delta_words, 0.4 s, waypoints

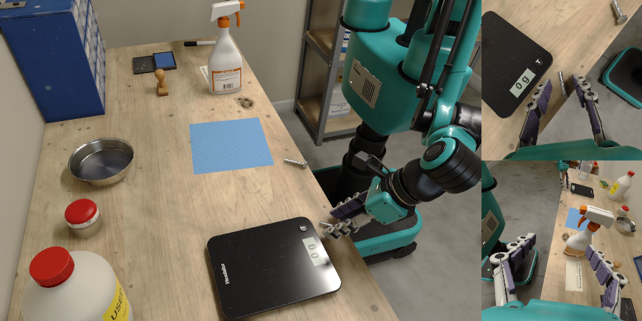R 13 366 1089, 20 57 -79, -97 0 -25, 100. L 195 588 435, -47 85 23, 43 -1 90, 44. Camera 615, 0 69 72, 100 0 0

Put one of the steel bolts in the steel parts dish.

R right 0 L right 0 close 40
